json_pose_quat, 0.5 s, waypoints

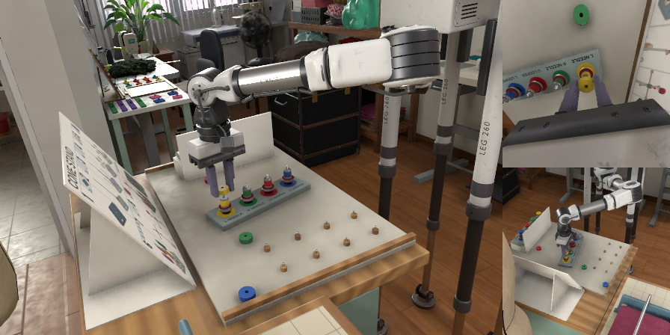R 752 -45 90, 1 0 -100, 100 8 1, 28. Base. Camera 1040 666 501, -41 -80 -44, -86 50 -10
{"arm": {"position": [0.752, -0.045, 0.090], "rotation": [0.004, 0.679, 0.734, 0.002], "gripper": 0.028}, "base": [0.000, 0.000, 0.000]}

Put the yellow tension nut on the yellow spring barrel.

{"arm": {"position": [0.752, -0.045, 0.081], "gripper": 0.000}}
